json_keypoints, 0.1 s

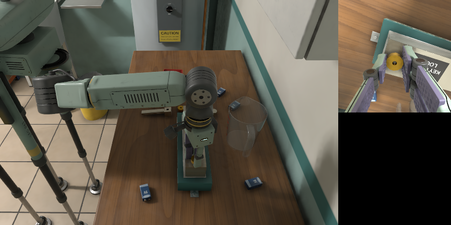R 748 -294 116, 0 0 -100, -39 92 0, 23. Base. Camera 730 -742 702, -9 73 -68, 99 10 -2
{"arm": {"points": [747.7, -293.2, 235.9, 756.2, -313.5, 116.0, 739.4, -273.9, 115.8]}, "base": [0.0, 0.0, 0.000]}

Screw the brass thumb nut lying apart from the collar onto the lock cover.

{"arm": {"points": [747.5, -294.2, 235.9, 751.4, -304.1, 116.0, 744.3, -285.4, 115.8]}, "base": [0.1, 0.0, 0.000]}
